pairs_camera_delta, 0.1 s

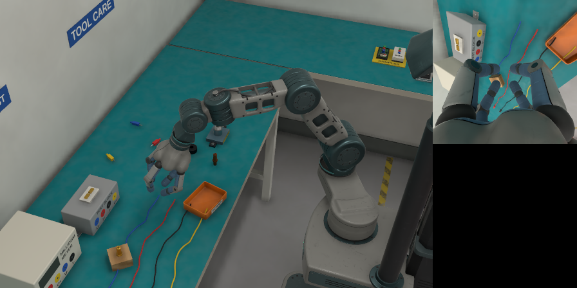R -167 117 1573, -41 73 55, 67 65 -37, 36, tips 0 -27 157, 28 0 158, 0 28 157, -27 0 158. Camera 1275, 0 -76 -65

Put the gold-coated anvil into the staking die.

position x=-29 y=+32 z=-32 rotation rx=+1.2 ry=+0.9 rz=-5.5 grip=-1 thumb thumb_x=+0 thumb_y=+0 thumb_z=+0 index index_x=+0 index_y=+0 index_z=+0 middle middle_x=+0 middle_y=+1 middle_z=+0 ring ring_x=+0 ring_y=+0 ring_z=+0
